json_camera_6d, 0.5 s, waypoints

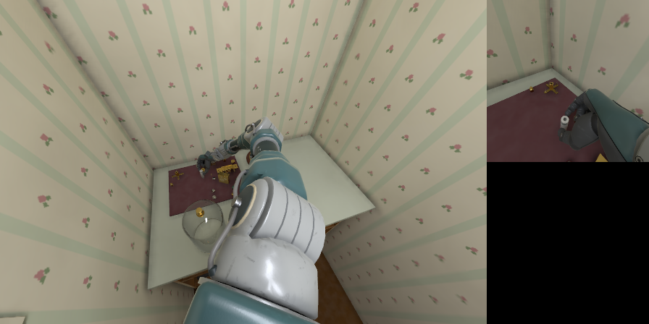R -234 51 916, -34 85 41, -74 -51 44, 15, tips 15 26 124, 16 68 125, 6 43 74, -10 40 66, -22 39 59. Base. Head -73 49. Camera 790, 0 -66 -75
{"arm": {"position": [-0.234, 0.051, 0.916], "rotation": [-0.582, 0.158, -0.798, -0.740, -0.510, 0.439], "gripper": 0.015, "thumb": [0.015, 0.026, 0.124], "index": [0.016, 0.068, 0.125], "middle": [0.006, 0.043, 0.074], "ring": [-0.010, 0.040, 0.066], "little": [-0.022, 0.039, 0.059]}, "base": [0.000, 0.000, 0.000], "head": [-1.266, 0.850]}

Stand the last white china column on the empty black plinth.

{"arm": {"position": [-0.234, 0.051, 0.916], "rotation": [-0.587, 0.154, -0.795, -0.735, -0.514, 0.443], "gripper": 0.007, "thumb": [0.015, 0.031, 0.124], "index": [0.016, 0.061, 0.125], "middle": [0.006, 0.043, 0.073], "ring": [-0.010, 0.040, 0.066], "little": [-0.022, 0.039, 0.059]}, "base": [0.000, 0.000, 0.000], "head": [-1.259, 0.849]}
